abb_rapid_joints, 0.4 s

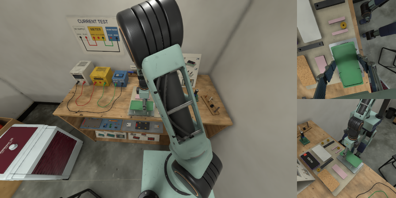R joints -45 32 -26 114 22 38 96, 433 182 85, 1 0 -100, -100 1 -1, 82. Torso joints 359. Base. Camera -4 138 690, 63 3 -78, 4 -100 0
MoveAbsJ [-45.4,32.3,-25.6,114.5,22.2,37.6,96.3], vmax, fine, tool0;
g_MoveTo 81.9;
Set_torso [359.1];
Set_base [0.0,0.0,0.0];

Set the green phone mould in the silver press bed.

MoveAbsJ [-43.3,36.6,-23.0,114.2,24.8,33.5,94.3], vmax, fine, tool0;
g_MoveTo 71.8;
Set_base [-0.1,-0.3,0.0];
